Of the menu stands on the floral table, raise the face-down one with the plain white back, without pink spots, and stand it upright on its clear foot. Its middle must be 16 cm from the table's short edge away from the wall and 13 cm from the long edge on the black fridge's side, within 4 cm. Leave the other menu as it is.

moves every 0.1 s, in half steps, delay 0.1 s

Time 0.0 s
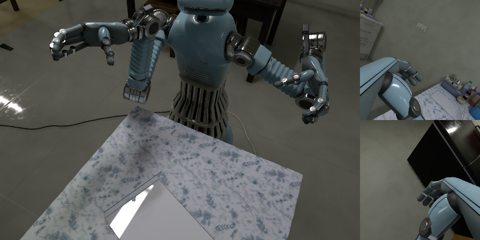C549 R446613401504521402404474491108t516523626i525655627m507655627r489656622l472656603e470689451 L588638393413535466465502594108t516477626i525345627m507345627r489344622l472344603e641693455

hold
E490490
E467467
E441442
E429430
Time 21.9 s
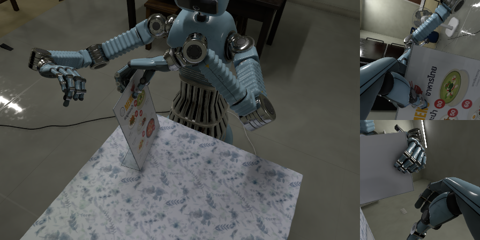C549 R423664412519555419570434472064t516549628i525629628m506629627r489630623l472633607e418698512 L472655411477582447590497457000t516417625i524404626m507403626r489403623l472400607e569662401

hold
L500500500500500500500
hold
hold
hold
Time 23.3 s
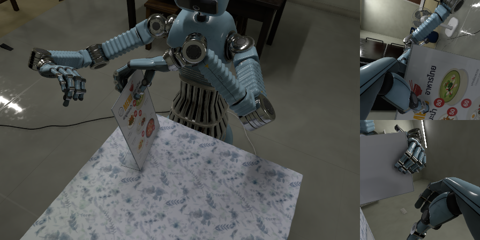C549 R423664412519555419570434472064t516549628i525629628m506629627r489630623l472633607e418698512 L472655411477582447590497457015t516426626i524394627m507394627r489395623l471391607e569662401

L501488502501500502500t500511501i500492500m500490501r500490500l500491500
L499470503501500504500t500508501i500496500m500495500r500495500l500497500
L501448504t500508499i500492500m500491500r500492499l500492500
L506428504t501499498i500499500m500499500r500499500l500499500
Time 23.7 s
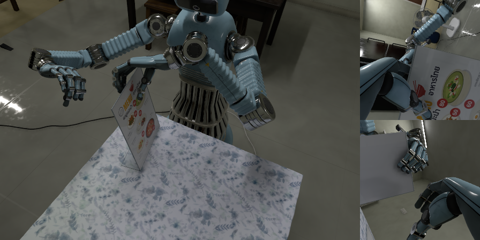C549 R423664412519555419570434472064t516549628i525629628m506629627r489630623l472633607e418698512 L472653411477582447590498457037t516439629i525385627m507385628r489384623l472381606e569661401

L524424502t500505499i500492500m500492500r500492500l500492500
L547434499499498498500t500501500i500497500m500497500r500497500l500497500
L569452495499496496500t500507500i500492500m500493500r500492500l500493500
L579468493t500502500i500499500m500499500r500499500l500499500
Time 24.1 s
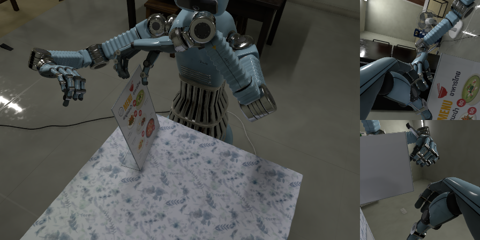C549 R423664412519555419570434472064t516549628i525629628m506629627r489630623l472633607e418698512 L477637412477582447590498457049t516444628i525378627m507378627r489377623l473375606e569651402

L583480492499498498500t500506500i500495500m500495500r500495500l500494500
L584488491499498496500t500501500i500499500m500499500r500499500l500499500
L581494493t500504500i500496500m500496500r500496500l500496500
L571498495t500501500i500499500m500499500r500499500l500499500
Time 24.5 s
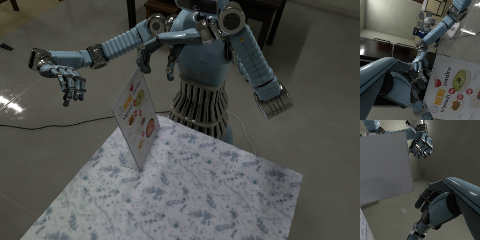C549 R423664412519555419570434472064t516549628i525629628m506629627r489630623l472633607e418698512 L495632410479582446591496459058t516448628i525374628m507374627r489373623l473370607e581649403

L554500495499498498500t500503500i500497500m500497500r500497500l500497500
L539500496
L525500497
hold
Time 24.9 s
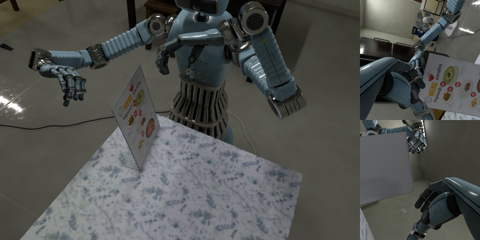C549 R423664412519555419570434472064t516549628i525629628m506629627r489630623l472633607e418698512 L508631409480581445591496459063t516451628i525371628m507371627r489370623l473367607e590651405

hold
hold
hold
hold
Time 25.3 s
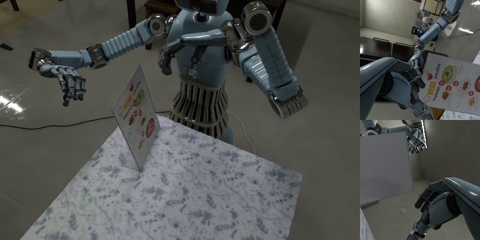C549 R423664412519555419570434472064t516549628i525629628m506629627r489630623l472633607e418698512 L509631408480582446591495460064t516451628i525371628m507370627r489370623l473367607e591651405

hold
L502502499
hold
hold
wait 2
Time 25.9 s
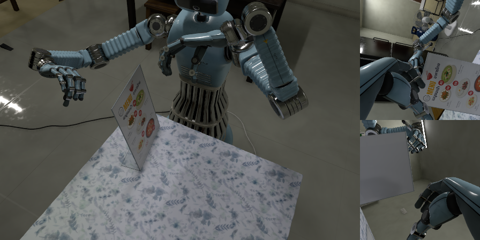C549 R423664412519555419570434472064t516549628i525629628m506629627r489630623l472633607e418698512 L509632408480582446591495460064t516451628i525371628m507370627r489370623l473367607e591651405

hold
hold
hold
hold
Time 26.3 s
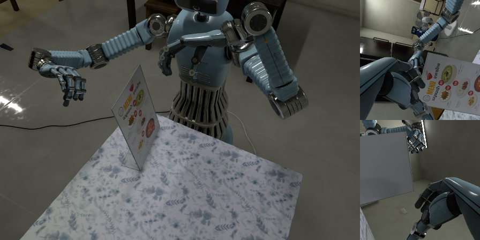C549 R423664412519555419570434472064t516549628i525629628m506629627r489630623l472633607e418698512 L509632408480582446591495460064t516451628i525371628m507370627r489370623l473367607e591651405

hold
hold
hold
hold
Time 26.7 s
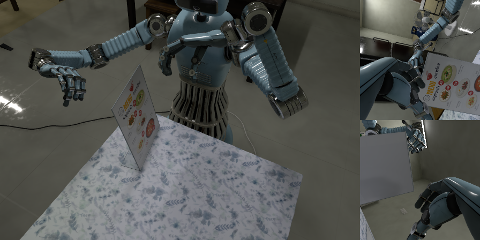C549 R423664412519555419570434472064t516549628i525629628m506629627r489630623l472633607e418698512 L509632408480582446591495460064t516451628i525371628m507370627r489370623l473367607e591651405

done
